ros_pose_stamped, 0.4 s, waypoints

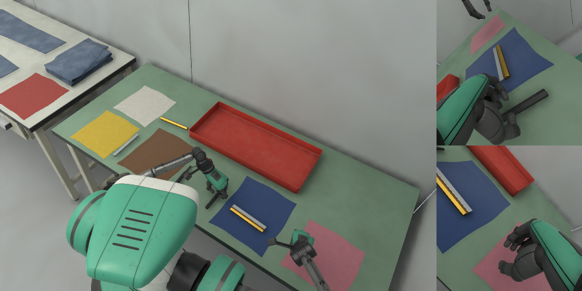R 403 -330 96, 1 0 -100, 98 17 0, 27, tips 15 26 125, 21 67 126, 4 68 125, -13 68 121, -28 70 109. L 501 54 23, 0 -1 -100, 9 100 -1, 14, tips 17 -26 107, 17 -67 107, 6 -43 74, -10 -40 66, -21 -40 59. Base. Camera -202 -317 1274, 58 31 -76, 49 -87 3
right_pose: {position: {x: 0.4027, y: -0.3303, z: 0.0959}, orientation: {x: 0.642, y: 0.766, z: 0.000, w: 0.003}}
right_gripper: {position: 0.0265}
right_thumb: {thumb_x: 0.0151, thumb_y: 0.0258, thumb_z: 0.1246}
right_index: {index_x: 0.0212, index_y: 0.0669, index_z: 0.1255}
right_middle: {middle_x: 0.0041, middle_y: 0.0677, middle_z: 0.1249}
right_ring: {ring_x: -0.0126, ring_y: 0.0679, ring_z: 0.1212}
right_little: {little_x: -0.0281, little_y: 0.0698, little_z: 0.1093}
left_pose: {position: {x: 0.5010, y: 0.0542, z: 0.0228}, orientation: {x: 0.045, y: 0.999, z: -0.006, w: 0.000}}
left_gripper: {position: 0.0139}
left_thumb: {thumb_x: 0.0174, thumb_y: -0.0265, thumb_z: 0.1066}
left_index: {index_x: 0.0174, index_y: -0.0674, index_z: 0.1075}
left_middle: {middle_x: 0.0063, middle_y: -0.0435, middle_z: 0.0738}
left_ring: {ring_x: -0.0102, ring_y: -0.0401, ring_z: 0.0663}
left_little: {little_x: -0.0213, little_y: -0.0396, little_z: 0.0595}
base: {forward: 0.0000, left: 0.0000, turn_left: 0.000}

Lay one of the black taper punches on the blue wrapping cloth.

right_pose: {position: {x: 0.4027, y: -0.3302, z: 0.0959}, orientation: {x: 0.642, y: 0.766, z: 0.000, w: 0.003}}
right_gripper: {position: 0.0259}
right_thumb: {thumb_x: 0.0150, thumb_y: 0.0260, thumb_z: 0.1239}
right_middle: {middle_x: 0.0042, middle_y: 0.0678, middle_z: 0.1249}
right_ring: {ring_x: -0.0126, ring_y: 0.0672, ring_z: 0.1212}
right_little: {little_x: -0.0281, little_y: 0.0700, little_z: 0.1093}
left_pose: {position: {x: 0.4999, y: 0.0562, z: -0.0018}, orientation: {x: 0.050, y: 0.999, z: -0.006, w: 0.000}}
left_gripper: {position: 0.0144}
left_thumb: {thumb_x: 0.0166, thumb_y: -0.0260, thumb_z: 0.1065}
left_index: {index_x: 0.0171, index_y: -0.0677, index_z: 0.1083}
left_middle: {middle_x: 0.0063, middle_y: -0.0439, middle_z: 0.0740}
left_ring: {ring_x: -0.0103, ring_y: -0.0399, ring_z: 0.0660}
left_little: {little_x: -0.0210, little_y: -0.0396, little_z: 0.0596}
